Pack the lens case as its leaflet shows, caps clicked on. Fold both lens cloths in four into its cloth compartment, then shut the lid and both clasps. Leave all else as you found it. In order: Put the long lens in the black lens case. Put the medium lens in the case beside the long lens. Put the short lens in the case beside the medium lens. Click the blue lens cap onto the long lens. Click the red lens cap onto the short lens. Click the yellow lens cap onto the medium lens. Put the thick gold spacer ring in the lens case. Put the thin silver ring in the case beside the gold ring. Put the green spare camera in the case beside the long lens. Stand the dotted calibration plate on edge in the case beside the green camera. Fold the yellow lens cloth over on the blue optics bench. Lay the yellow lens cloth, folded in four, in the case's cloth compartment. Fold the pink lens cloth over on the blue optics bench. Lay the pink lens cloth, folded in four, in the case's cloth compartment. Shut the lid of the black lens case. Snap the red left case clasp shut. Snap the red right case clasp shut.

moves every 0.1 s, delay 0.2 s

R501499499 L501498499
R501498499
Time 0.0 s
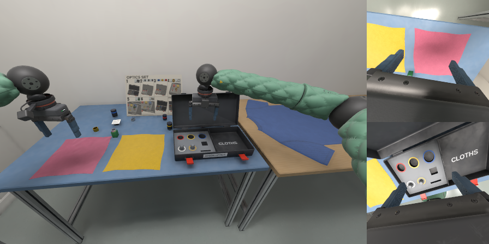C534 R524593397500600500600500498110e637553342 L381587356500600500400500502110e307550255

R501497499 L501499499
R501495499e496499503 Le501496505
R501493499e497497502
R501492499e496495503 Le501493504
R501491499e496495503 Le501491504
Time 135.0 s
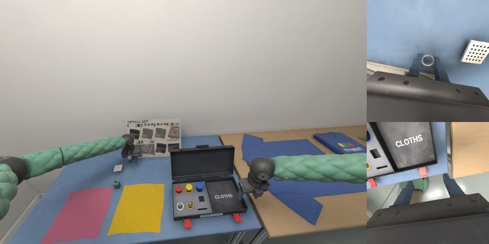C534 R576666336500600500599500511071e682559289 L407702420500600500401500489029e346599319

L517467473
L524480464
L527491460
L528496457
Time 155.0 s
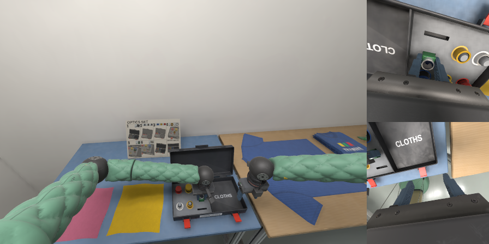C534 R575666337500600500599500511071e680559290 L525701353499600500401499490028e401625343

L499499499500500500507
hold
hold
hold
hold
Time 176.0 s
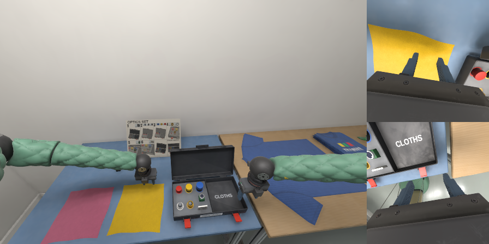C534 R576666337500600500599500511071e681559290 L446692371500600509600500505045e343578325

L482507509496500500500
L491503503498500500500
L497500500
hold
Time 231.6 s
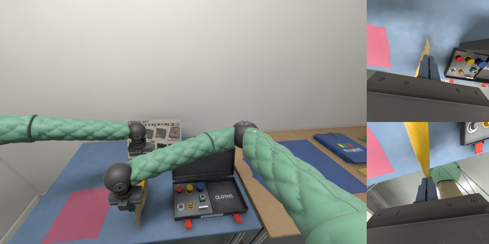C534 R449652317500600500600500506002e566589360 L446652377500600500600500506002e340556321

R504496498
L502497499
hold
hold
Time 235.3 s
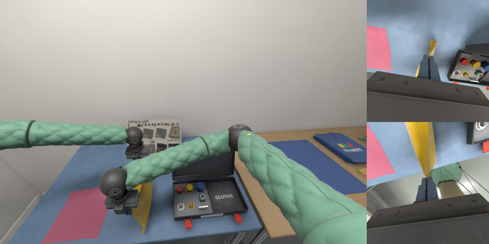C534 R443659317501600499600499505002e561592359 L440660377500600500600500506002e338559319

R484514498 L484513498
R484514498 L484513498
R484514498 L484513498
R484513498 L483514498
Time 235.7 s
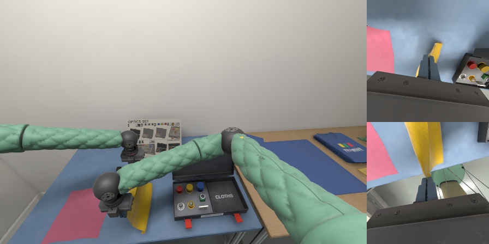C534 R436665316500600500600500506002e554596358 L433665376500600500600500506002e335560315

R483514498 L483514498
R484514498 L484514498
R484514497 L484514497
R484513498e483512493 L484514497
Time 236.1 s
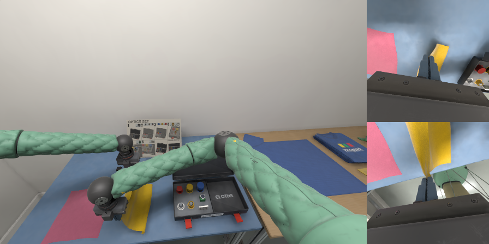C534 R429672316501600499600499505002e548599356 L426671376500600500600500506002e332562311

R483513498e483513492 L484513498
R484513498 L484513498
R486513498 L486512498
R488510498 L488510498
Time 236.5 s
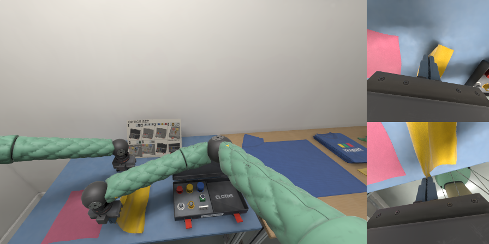C534 R422678316501600499600499506002e541604354 L419678376500600500600500506002e330565308

R492507499 L492506499
R495504499 L495504499
R498501499 L498501499
hold
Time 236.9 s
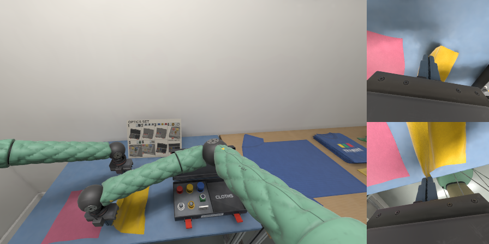C534 R417683316500600500600500505002e536606352 L414683375500600500600500506002e329567305

hold
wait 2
R503500499 L504499499
R506501499 L506500499
R510502499 L510502499
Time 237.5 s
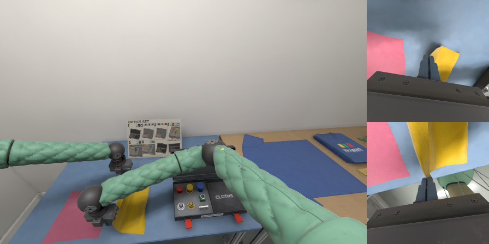C534 R417683316500600500600500505002e536607351 L413683375500600500600500506002e328567305

R513503499 L512503500
R515504499 L514504500e511504515
R516506498 L514505500500499500500e511503515
R516507498500499500500 L515506499
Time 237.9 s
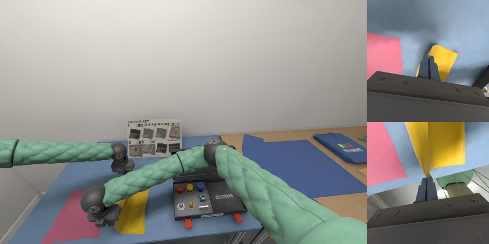C534 R420684316500600500600500506002e539607352 L417684376500600500600500506002e330568307

R516507499 L514507498
R515507498 L513508499
R514508498 L513508500
R514509498 L513508499500499500500
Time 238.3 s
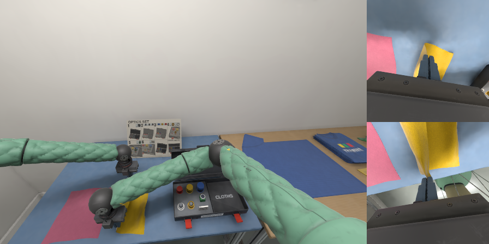C534 R426687316500600500600500506002e544608352 L422687376500600500600500507002e333569312

R514510499 L513509499
R513510499501499500500 L513510499
R513510499 L512510499
R512510499 L511510498
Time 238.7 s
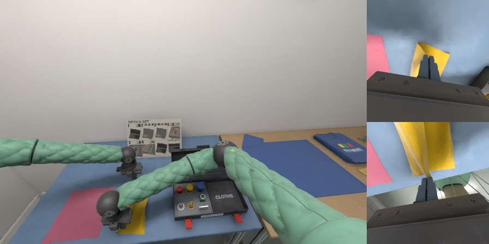C534 R431692315500600500600500506002e548610352 L427692376500600499600500507002e337572316

R512511498 L511511498
R511512498 L510512498500499501500
R511512499500499500500 L509511499
R510512499 L509512499
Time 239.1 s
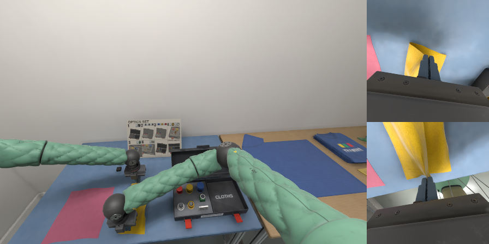C534 R436697315500600500600500507002e552611352 L431697376500600499600500507002e340575319

R509513499 L509512499e511509510
R508512499 L507511499e510508509
R507510499 L506509499501499500500e508507507
R505506499500499500500 L504507499
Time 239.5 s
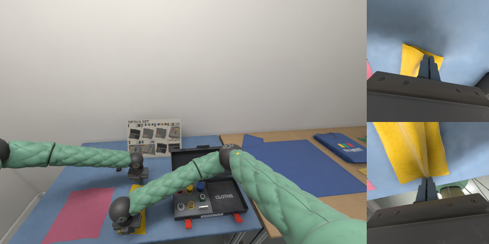C534 R439702315500600500600500508002e555614351 L434702376499600499600501508002e343578322

R503504498 L503504499
hold
hold
hold
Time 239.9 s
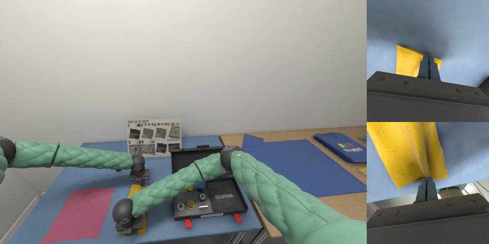C534 R441706315500600500600500509002e556615350 L436706376499600500600501509002e345580324

hold
R500494499 L500494499
R498488499500501500500 L499488499500501500500
R496482500 L498481500
R495477500500501500500e496495502 L497477500500501500500
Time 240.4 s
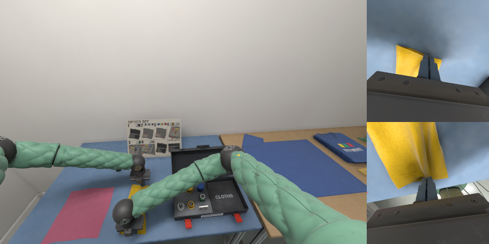C534 R441705315500600500600500509002e556615351 L436705376499600500600501509002e345580324

R494473500500502500500 L497473499500502500500
R494471499 L498471499
R496469500500502500500 L499468500500502500500
R499469500 L503469499e498486500
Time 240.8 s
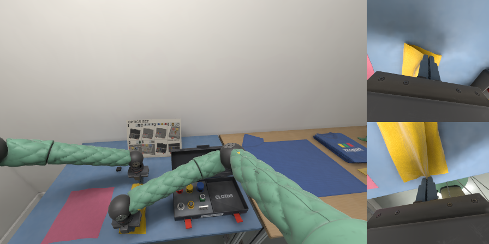C534 R439697315500600500600500507002e555612352 L435697376500600500600500507002e342575321

R504470500 L507469500
R508471499500501500500 L510470500500501500500
R510470500 L512470500
R510470499500501500500 L512471499500501501500
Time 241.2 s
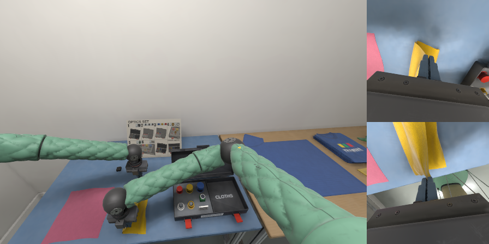C534 R438685315500600500600500505002e556606354 L435685376500600500600500505002e340569320

R510470500500501499500 L513470499
R510471499500501499500 L513470500499501500500e505488507
R511472499500501500500 L514470500499502500500
R512472500500501500500 L515471500
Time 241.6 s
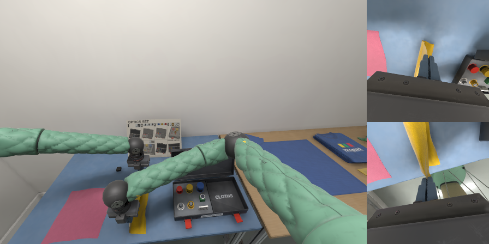C534 R442673316500600500600500503002e559600357 L440673376499600500600501504002e340565321

R514472500500501500500 L517472499500501500500
R517473499 L519473499
R518474499500501500500 L520475499500501500500
R519475499 L521475499
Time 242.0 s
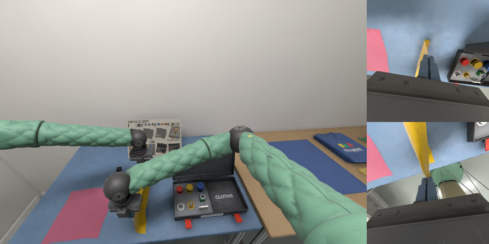C534 R446662316500600500600500502002e563593359 L445662377500600500600500502002e342560323

R517479499500501500500 L519478499500501500500e511492512
R514482499e514496500 L516481499e511492511
R511486499500501499500e510498500 L512486499
R508491499e507499500 L508491499
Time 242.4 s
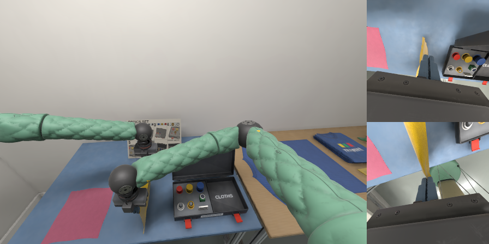C534 R453652316500600500600500501002e570588360 L453653377500600500600500501002e345556327

R504494499e504498500 L504494500
Re503500500 L502497499
hold
hold
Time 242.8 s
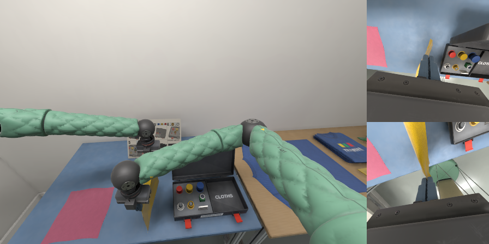C534 R456648316501600500600499500002e572586360 L456648377500600500600500501002e347554329

hold
hold
L501498499
hold
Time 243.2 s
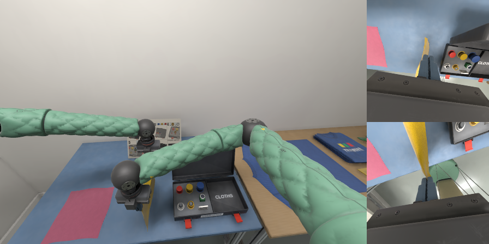C534 R456648316501600500600499500002e573586360 L456648377500600500600500501002e347554329

hold
hold
hold
hold
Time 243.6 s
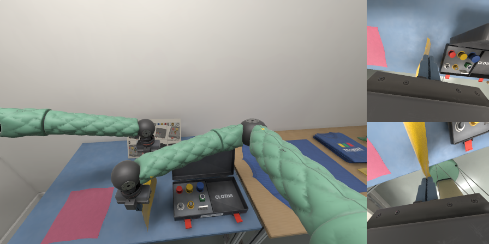C534 R456648316501600500600499500002e573586360 L456648377500600499600500501002e347554329

hold
hold
hold
hold
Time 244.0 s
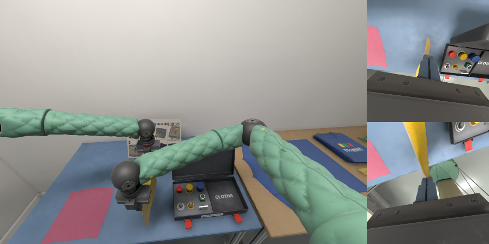C534 R456648316501600500600499500002e573586360 L456648377500600499600500501002e347554329

hold
hold
hold
hold
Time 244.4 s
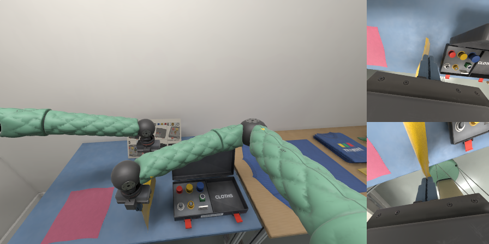C534 R456648316501600500600499500002e573586360 L456648377500600499600500501002e347554329

hold
hold
hold
R498500499 L498501499
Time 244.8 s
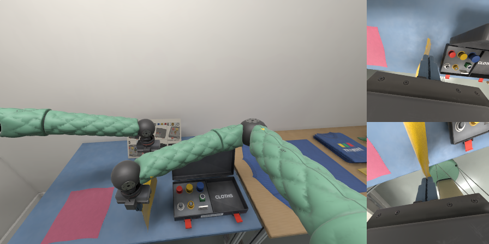C534 R456648316501600500600499500002e573586360 L456648377500600499600500501002e347554329

R495503499 L495503499
R491505499 L491505499
R488507498 L488506499
R485507498 L485507499
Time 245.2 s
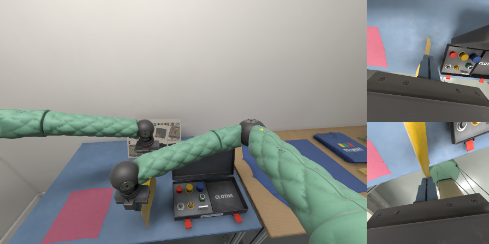C534 R455649316501600500600499500002e571587360 L455649377500600499600500501002e346554328

R483507499 L483506499
R481505499 L481505498
R481505499 L480505498
R481504498 L481505498e492502491
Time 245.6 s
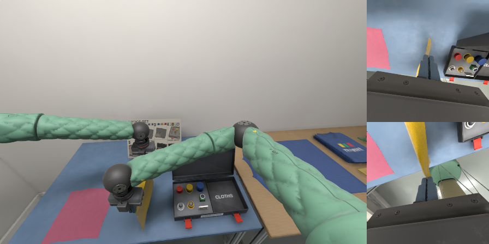C534 R448653316501600500600499500002e565589360 L448652377500600500600500501002e343556324

R481505499 L482505499
R482507499 L482506500
R483508500 L483508499
R485508499 L484508499
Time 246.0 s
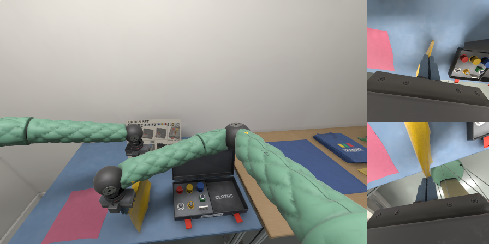C534 R440656316501600500600499500002e558591359 L440656377500600499600500501002e338557319

R487506499 L487506499
R491505499 L491504499
R494502499 L495502499
L499501499
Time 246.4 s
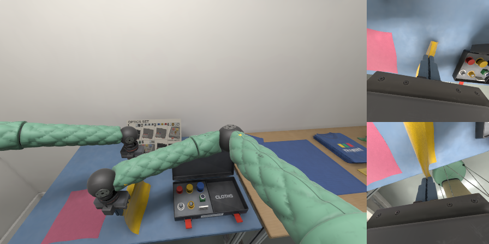C534 R434659316501600500600499500002e552593358 L434659377500600499600500501002e335558315

hold
R501499499
hold
hold
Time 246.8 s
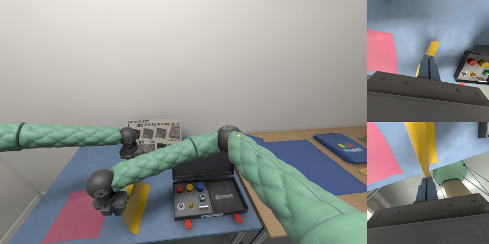C534 R433660316501600500600499500002e550593358 L433660377500600499600500501002e334559314

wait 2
R499501499 L498501499
R496505499 L495504499
R492509498 L492508498
R488512498 L490511498500501500500
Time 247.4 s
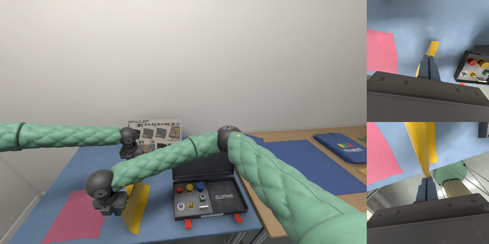C534 R432660316501600500600499500002e550594358 L432660377500600500600500501002e334559314

R486514498 L487514498
R485515499501501501500 L485516499e498506497
R485516499 L485516499e499505498
R484516499 L485516499
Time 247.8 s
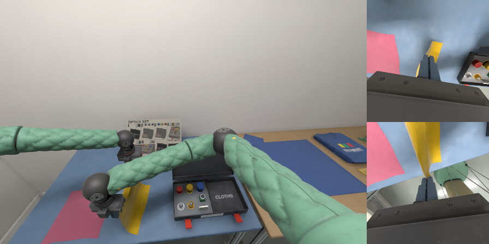C534 R427665316501600500600499500002e545596357 L428665377500600499600500500002e332561311

R484516499500500500500 L485516499
R484516499 L485516499501501501500
R484516498 L485516499
R485515499e485515492 L486515498
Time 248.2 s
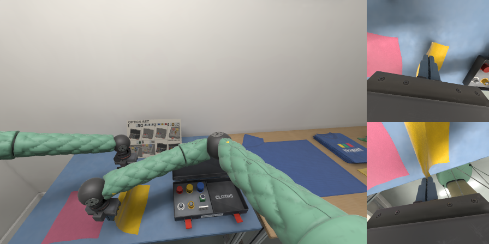C534 R421673316501600500600499499002e539600355 L421673377500600499600500500002e331563309

R486514499500501501500e486514492 L487513499500500500500
R489512498e487511493 L489511499
R492508499 L492508499
R496505499 L496505498
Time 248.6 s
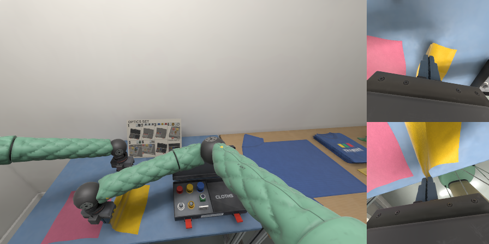C534 R414679316501600500600499499002e534604352 L416679377499600500600501499002e329565306

R501502499 L501502499
R505502498 L506502499
R509503498 L511503499
R512504498 L513504498
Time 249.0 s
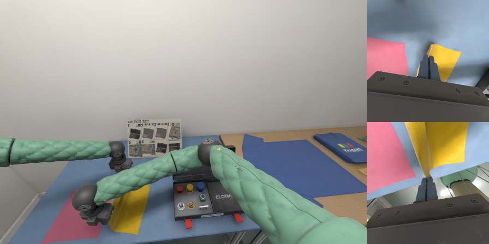C534 R412682316500600500600500498002e532606351 L413682377499600500600501499002e329566306

R515506499 L514505498e510503514
R516507499 L515506498
R515507498 L516507498500501500500
R515507498500501499500 L516508498
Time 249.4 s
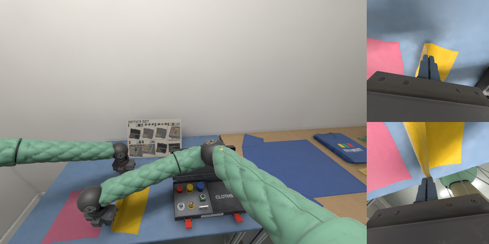C534 R416685316500600500600500498002e535607351 L417685377499600500600501499002e331567309

R515509499 L516508498
R515510499 L516509499
R513510498 L514509499
R513510498 L514510499
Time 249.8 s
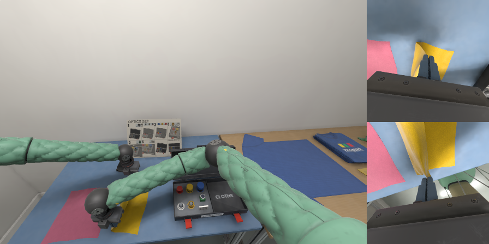C534 R422688316501600500600499497002e540608352 L424688377499600500600501498002e335569314

R513511499 L514511499500501500500
R513512499500501500500 L514512498
R511512499 L513512499
R510512499 L510512499
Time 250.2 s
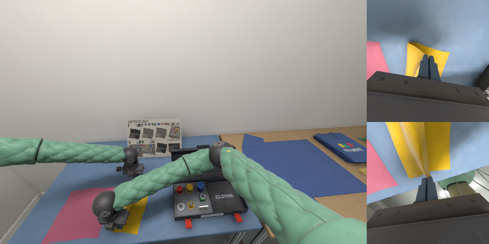C534 R427693316501600500600499497002e544610352 L429693377499600500600501498002e339572318

R510513498 L509513499
R510514498 L509513499
R508512498 L508511499e511507510
R506510499 L507510498
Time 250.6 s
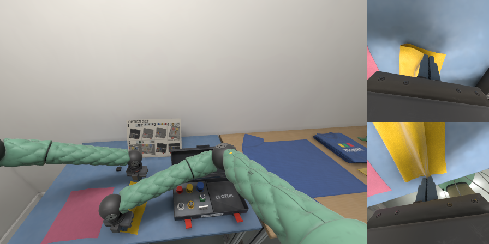C534 R431699316501600500600499497002e547613351 L433699377499600500600501497002e342576321

R504507499 L505507499
R503505499 L504505499
hold
L501499499
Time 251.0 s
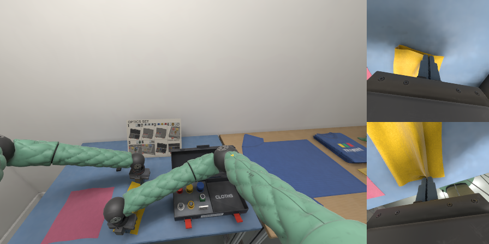C534 R433704315501600500600499497002e549615350 L436704377499600499600501497002e345578324

hold
hold
R502503499 L502502499
R503506499 L502505499
R503506499 L502506499
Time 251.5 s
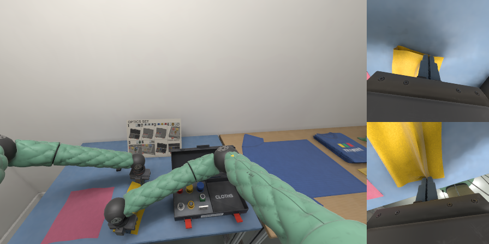C534 R434705315501600500600499497002e549615350 L436705377499600500600500497002e346579324

R501504499500500501534 L501504499500500500534
hold
hold
hold
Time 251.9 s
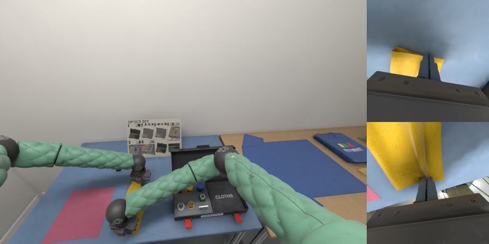C534 R434707315501600500600499497002e550616349 L436707377499600499600501497002e346580325

hold
hold
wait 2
R501493499 L501493499
R502487499e501498501 L501487499
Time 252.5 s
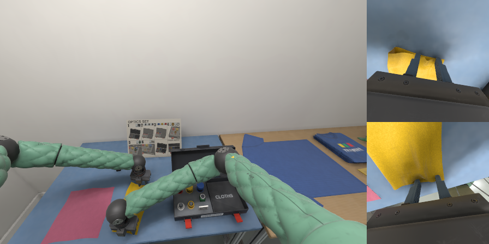C534 R434707315500600500600500497036e550617349 L436707377500600499600500497036e346581325

R502480499500499500500e502494503 L500480499500499500500
R504477499500497500500e502490505 L498476498500498500500
R506477501501494500500e503485507 L494476497500495500500
R509481502501492500500e505485507 L491481496500491500500
